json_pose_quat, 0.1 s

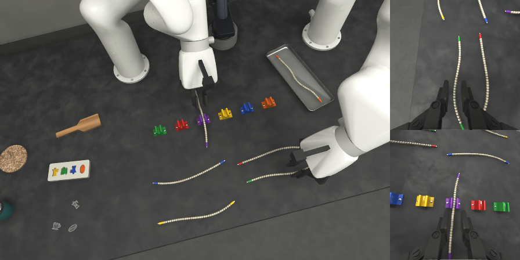R 265 -115 70, 57 -5 -82, 16 -97 17, 22. L 511 111 55, 6 -54 -84, -99 -12 1, 22. Camera 695 -126 810, -41 -2 -91, 14 99 -9
{"right": {"position": [0.265, -0.115, 0.070], "rotation": [0.059, 0.948, 0.101, 0.295], "gripper": 0.022}, "left": {"position": [0.511, 0.111, 0.055], "rotation": [0.190, 0.718, -0.635, 0.211], "gripper": 0.022}}

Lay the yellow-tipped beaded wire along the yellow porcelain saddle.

{"right": {"position": [0.289, -0.121, 0.099], "rotation": [0.039, 0.946, 0.136, 0.291]}}
